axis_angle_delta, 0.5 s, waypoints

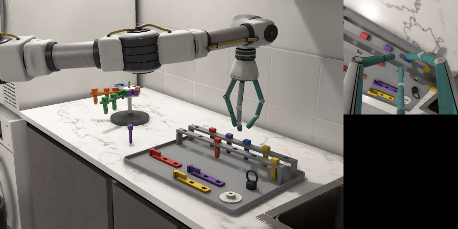R 647 -506 113, 0 1 -100, 8 -100 -1, 32, tips 0 -22 199, 19 11 200, -19 11 200. Base. Camera -357 -1445 588, 59 75 -31, 79 -62 0

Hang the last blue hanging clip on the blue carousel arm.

position: 0.2 -2.3 -2.3; rotation: -0.37 -0.78 0.50 0.5; gripper: 3.2; thumb: 0.0 0.0 0.0; index: 0.0 0.0 0.0; middle: 0.0 0.0 0.0
base: 0.0 0.0 0.0
